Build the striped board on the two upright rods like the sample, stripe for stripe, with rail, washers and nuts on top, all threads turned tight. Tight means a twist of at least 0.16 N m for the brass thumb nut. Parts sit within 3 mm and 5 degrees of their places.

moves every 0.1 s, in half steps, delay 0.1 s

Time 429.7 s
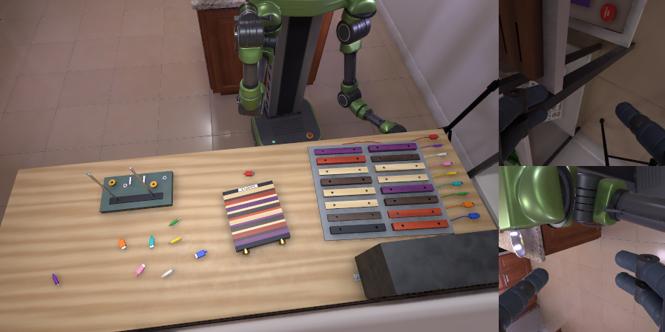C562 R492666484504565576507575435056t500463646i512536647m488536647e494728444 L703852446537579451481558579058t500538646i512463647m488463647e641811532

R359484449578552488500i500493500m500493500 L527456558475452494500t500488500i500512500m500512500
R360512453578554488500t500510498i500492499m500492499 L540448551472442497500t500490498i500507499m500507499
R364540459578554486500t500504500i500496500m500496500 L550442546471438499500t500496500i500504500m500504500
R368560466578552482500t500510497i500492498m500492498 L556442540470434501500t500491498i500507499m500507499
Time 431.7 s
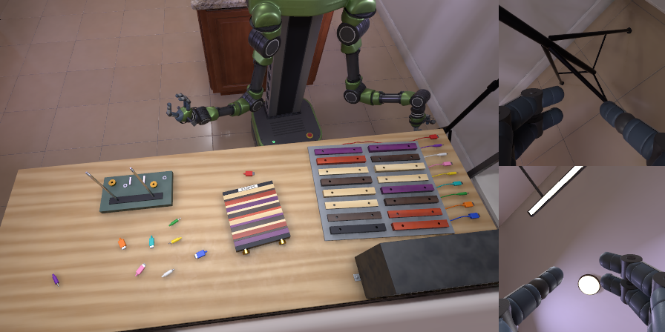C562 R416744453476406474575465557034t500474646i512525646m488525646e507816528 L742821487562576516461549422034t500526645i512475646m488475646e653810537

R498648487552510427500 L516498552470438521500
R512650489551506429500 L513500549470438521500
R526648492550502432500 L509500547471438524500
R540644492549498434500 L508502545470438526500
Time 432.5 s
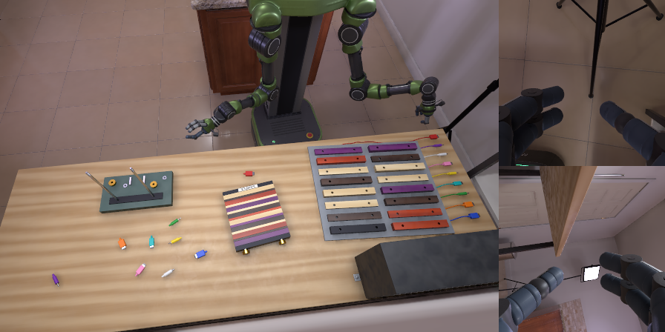C562 R425792449427472437524404515034t500474646i512525646m488525646e526816546 L744823502525595518517514402034t500526645i512475646m488475646e659809542

R596608503544478449500 L500504532472446527500
R600596504541476453500 L499504529473452523500
R589576505534478461500 L498502525478460520500
R572558505527482469500 L498502518482468515500
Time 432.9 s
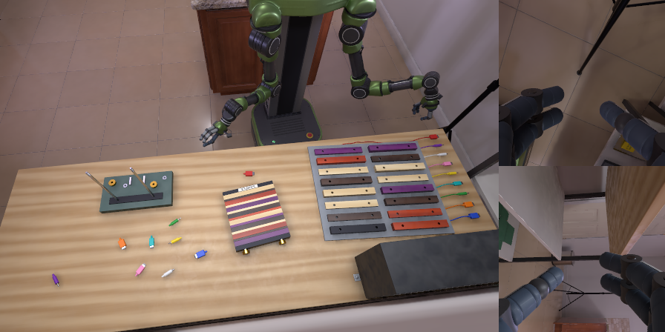C562 R442812450433511427494401490034t500474646i512525646m488525646e530815552 L744824507506600506546503411034t500526645i512475646m488475646e661808545

R547538503517486480500 L499500510491480509500
L498500506494490504500
hold
hold
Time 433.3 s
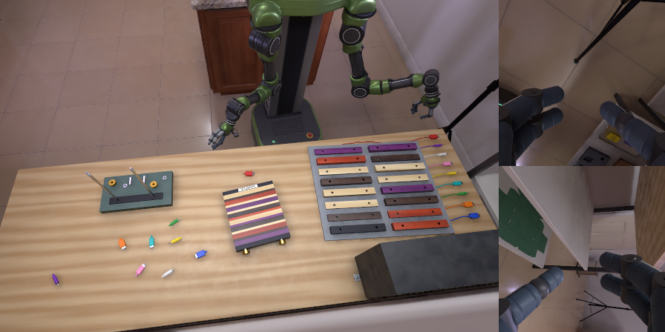C562 R450818450441526424485403479034t500474646i512525646m488525646e530814554 L744824509500600500556500417034t500526645i512475646m488475646e662808547

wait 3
R497500503 L497496503
hold
hold
R497500501
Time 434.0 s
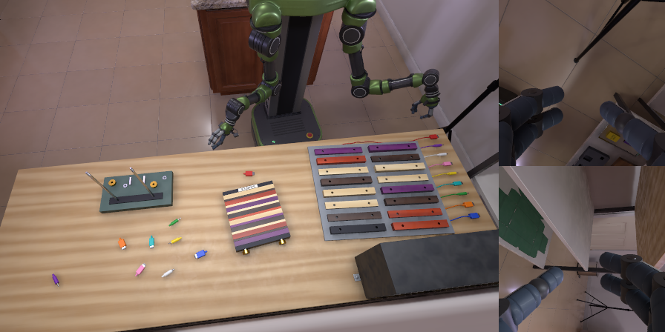C562 R450818450441526424484403479034t500474646i512525646m488525646e530814554 L744824509500600500556500417034t500526645i512475646m488475646e661809547

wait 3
R497494501 L499492502
R499488502e500488500 L499484502e501486498
R499476502e500476500 L499474502e500476500
R499468502e499464502 L500464500e500464500
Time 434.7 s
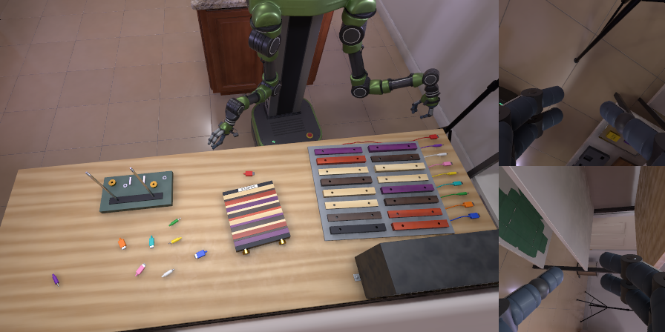C562 R450818450441526424484403479034t500474646i512525646m488525646e530814553 L744823509500600500556500417034t500526645i512475646m488475646e662808547

R497458501e500456500 L497458501e500456500
R497450501e498450499 L497448501e500450500
R497440501e497448497 L497438501e503446499
R499436502e497448497 L497434501e505444497
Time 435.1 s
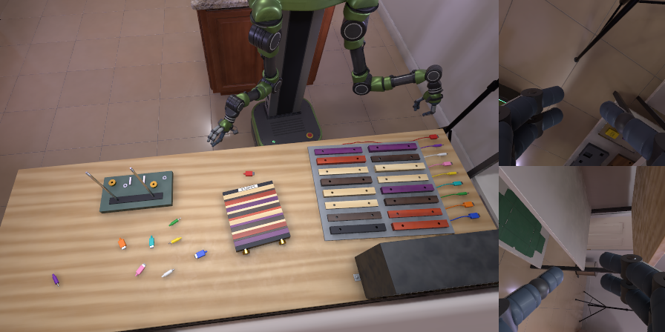C562 R450811450441526424484403479034t500474646i512525646m488525646e530807553 L744816509500600500556500417034t500526645i512475646m488475646e662801547

R499440502e497448497 L500438500e505446497
R500446500e498448499 L500444500e503448499
R498448499e498448499 L499446502e500448500
R497448501e500448500 L497446501e500448500
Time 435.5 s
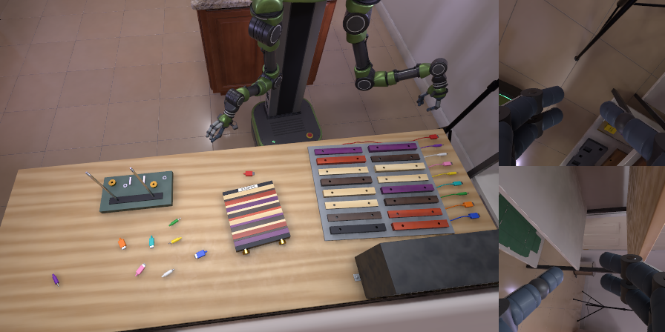C562 R450800450441526424484403479034t500474646i512525646m488525646e530798553 L744806509500600500556500417034t500526645i512475646m488475646e662792547

R497446501e500448500 L497444501e500448500
R497450501e500448500 L497448501e500448500
R499448502e500448500 L499446502e500448500
R499450502e500448500 L499448502e500448500
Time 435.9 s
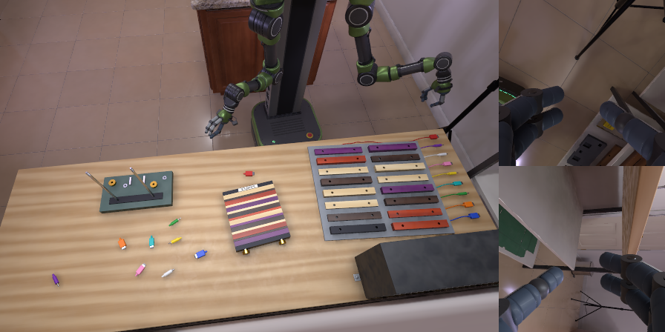C562 R450791450441526424484403479034t500474646i512525646m488525646e530789553 L744797509500600500556500417034t500526645i512475646m488475646e662783547

R499450502e500448500 L499448502e500448500
R497448501e500448500 L497446501e500448500
R497448501e500448500 L497446501e500448500
R497446501e498448499 L497444501e500448500
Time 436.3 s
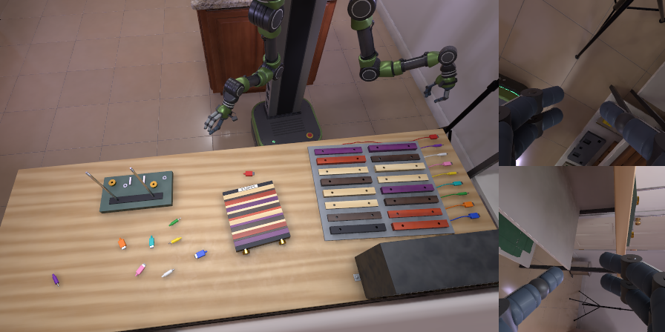C562 R450781450441526424484403479034t500474646i512525646m488525646e530778553 L744787509500600500556500417034t500526645i512475646m488475646e662772547

R497448501e500448500 L499446502e500448500
R499450502e500448500 L499448502e500448500
R499450502e500448500 L499446502e500448500
R499448502e500448500 L497446501e500448500
